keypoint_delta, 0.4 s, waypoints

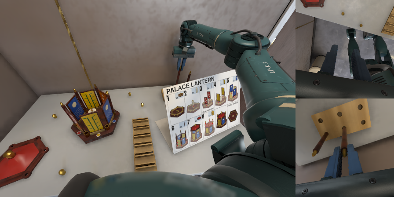R 194 325 625, 0 100 1, -100 0 1, 13. L -308 91 107, -1 100 -1, 99 2 17, 28. Base. Head -28 43. Camera 527, 0 68 74, 100 0 0

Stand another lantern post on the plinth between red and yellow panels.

R451443466487501502512501496 L500500500 B500500500 E500500
